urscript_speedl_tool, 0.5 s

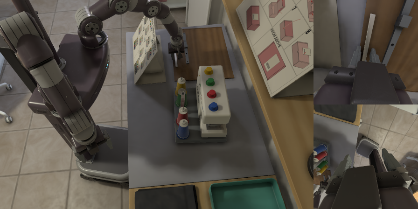R -259 853 369, 0 100 0, -87 0 -49, 94. L 64 1201 1155, -1 99 17, 100 0 3, 29. Base. Camera 1226, -4 83 55, 100 5 0

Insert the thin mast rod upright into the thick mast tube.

speedl(in_tool([0.000, 0.000, 0.000, 0.00, 0.00, 0.00]), a=5) # right
rq_move(0) # right
speedl(in_tool([-0.001, 0.000, -0.001, 0.00, 0.00, 0.02]), a=5) # left
rq_move(254) # left
set_base([0.000, 0.000, 0.000])
